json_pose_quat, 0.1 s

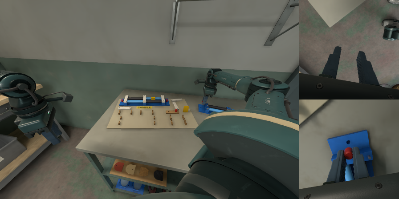R 292 -735 866, 0 0 -100, 48 -88 0, 15. L 486 58 970, 0 1 -100, -99 16 0, 30. Base. Head -40 34. Camera 97 -57 1286, 63 -53 -56, -65 -76 0
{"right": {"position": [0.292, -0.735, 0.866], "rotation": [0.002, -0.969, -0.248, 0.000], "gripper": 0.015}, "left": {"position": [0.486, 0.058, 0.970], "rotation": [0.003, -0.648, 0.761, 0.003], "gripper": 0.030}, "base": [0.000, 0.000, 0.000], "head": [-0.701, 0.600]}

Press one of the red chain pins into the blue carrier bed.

{"right": {"position": [0.291, -0.735, 0.866], "rotation": [0.000, -0.968, -0.250, 0.000], "gripper": 0.000}, "head": [-0.700, 0.600]}
